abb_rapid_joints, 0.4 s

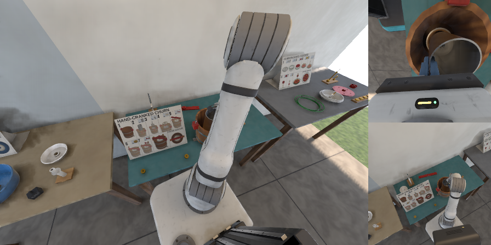R joints 46 19 126 1 35 44, 347 -291 968, 0 1 -100, 100 0 0, 3. Torso joints 538. Base. Camera -7 117 1564, 57 -27 -77, -43 -90 0
MoveAbsJ [45.6,19.1,126.1,0.5,34.9,43.9], vmax, fine, tool0;
g_MoveTo 3.5;
Set_torso [537.9];
Set_base [0.0,0.0,0.0];

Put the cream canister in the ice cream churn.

MoveAbsJ [45.8,25.4,127.5,1.5,27.0,42.7], vmax, fine, tool0;
g_MoveTo 0.3;
Set_base [-0.1,0.0,0.0];
